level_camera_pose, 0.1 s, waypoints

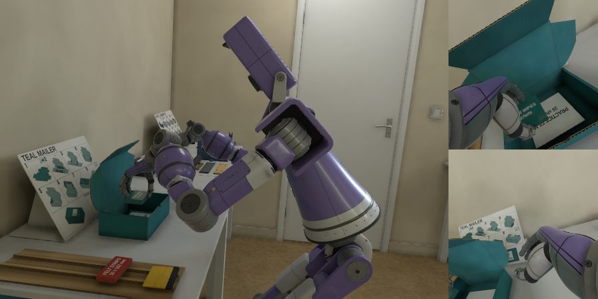R -259 345 1557, -27 57 -77, -94 0 33, 26, tips 15 26 124, 21 68 125, 4 68 125, -13 67 121. L -266 406 1252, 2 99 10, 99 0 -13, 52, tips 16 -12 124, 21 -79 126, 4 -80 125, -12 -80 122. Base. Camera 1314, 1 19 98, 100 -6 0
R435586639473557423406500533026t500500500i500500500m500500500r500500500 L433602563502599510599500487052t500500500i500500500m500500500r500500500 B500500500

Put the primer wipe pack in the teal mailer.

R435586639473558423406500533026t500499500i500501500m500499500r500501500 L432603570501599510599500484039t500479497i500512499m500507499r500503500
